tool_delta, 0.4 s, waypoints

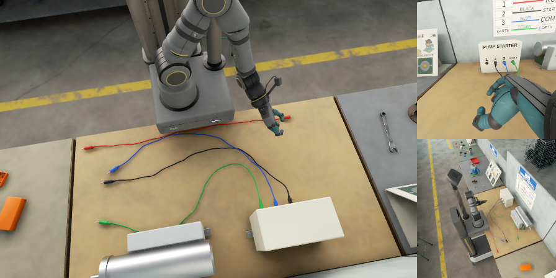R 241 825 412, 74 67 -10, -16 2 -99, 18, tips 14 18 90, 14 60 91, 5 37 62. Base. Camera 918, -3 91 41, 100 3 0

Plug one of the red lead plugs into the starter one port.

R460422529522503478500t500500500i500500500m500500500
